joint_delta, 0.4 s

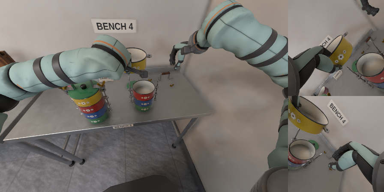R joints 82 80 -39 120 103 -100 85, 510 -232 330, 18 2 -98, 98 9 18, 18, tips 13 24 105, 18 55 105, 4 54 105. L joints 98 37 -58 112 76 -112 114, 524 -37 311, 40 -10 -91, -89 19 -41, 0, tips 12 -31 104, 17 -42 105, 3 -45 105. Torso joints 220. Base. Camera 159 -19 525, 68 -17 -71, -21 -98 3

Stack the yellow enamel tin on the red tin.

R501499500501500500501501t500500500i500500500m500499500 L505414472442437520508499t502487496i500507497m500504498 B500500500
